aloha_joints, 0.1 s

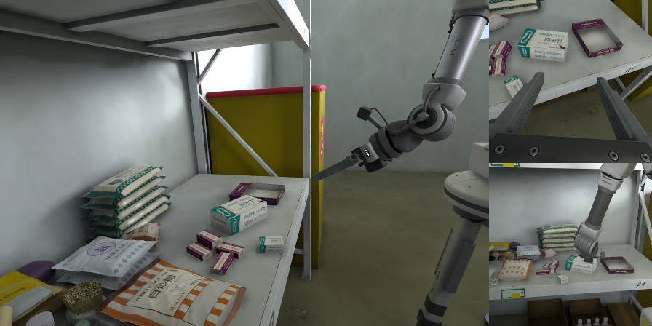R joints -47 36 -5 123 -98 49 -22, 496 189 668, 78 -33 -54, -41 -91 -4, 76. Torso joints 19. Camera 481 860 876, 31 -91 -26, -95 -31 -6
[-0.827, 0.637, -0.086, 2.142, -1.716, 0.852, -0.379, 0.95, 0.019]

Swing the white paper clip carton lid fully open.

[-0.676, 0.682, -0.073, 1.961, -1.554, 0.645, -0.693, 0.95, 0.019]
